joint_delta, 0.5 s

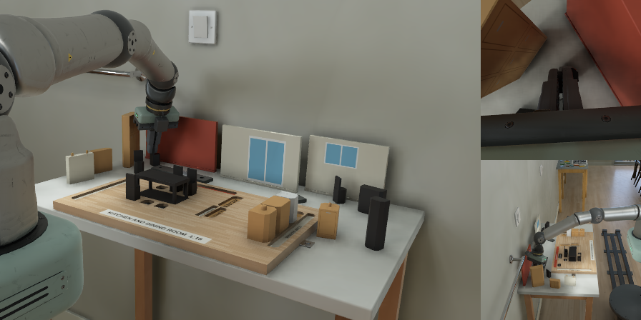R joints -20 77 4 32 10 56 -45, 757 333 52, 16 30 -94, 88 -48 0, 4. Torso joints 528. Base. Camera -236 -490 360, 85 46 -25, 49 -87 5

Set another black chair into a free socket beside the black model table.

R518358509694503450486496
